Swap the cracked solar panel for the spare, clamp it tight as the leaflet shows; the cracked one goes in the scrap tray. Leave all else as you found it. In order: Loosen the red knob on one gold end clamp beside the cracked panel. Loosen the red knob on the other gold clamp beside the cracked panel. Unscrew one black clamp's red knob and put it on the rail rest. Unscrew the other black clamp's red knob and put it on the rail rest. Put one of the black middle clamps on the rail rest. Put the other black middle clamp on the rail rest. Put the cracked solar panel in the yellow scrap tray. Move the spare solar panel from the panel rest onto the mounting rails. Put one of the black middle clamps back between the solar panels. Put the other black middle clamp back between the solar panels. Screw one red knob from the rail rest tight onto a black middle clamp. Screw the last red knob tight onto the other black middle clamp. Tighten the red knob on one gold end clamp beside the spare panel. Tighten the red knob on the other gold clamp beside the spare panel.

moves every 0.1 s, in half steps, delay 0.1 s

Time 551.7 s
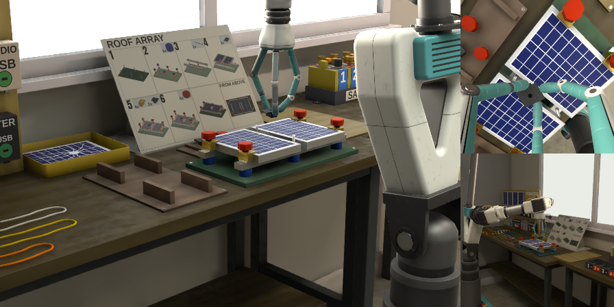C516 R529602691500600501582501443024t500478699i510505697m481512699e617530700

R545514418498454500500e531506499
R528514448498470498500e520504499
R514508472498484498500t500505499i502501501m505493498
Rt500504499i503501501m504494498
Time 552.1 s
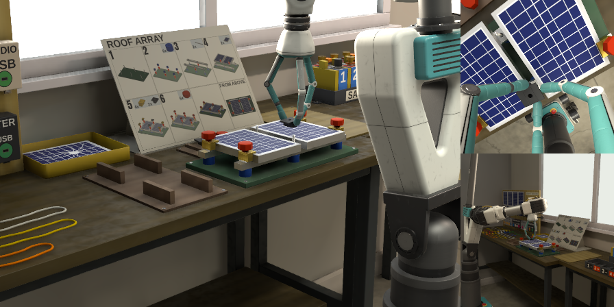C516 R537604677499600501594501467025t500478699i511506697m481512699e623531699

Rt500503499i503502501m503494498
hold
Rt500505499i500501500m505494498
Rt500508498i495497498m509492497
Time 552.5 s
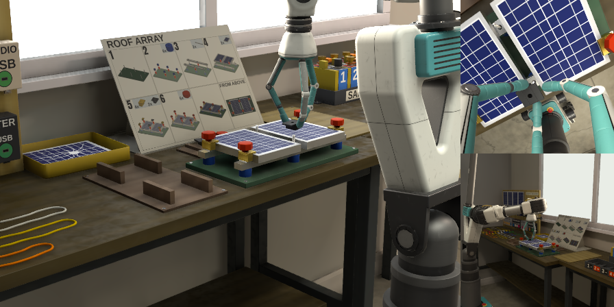C516 R538604675500600500595500469028t500478699i513508698m480511699e623531699

Rt500513496i489493496m515488495
R502498498500498502500i491494496
R506498503495494505500t500511497i496497499m512488496
R509498507495492509500t500508499i500500501m508489497
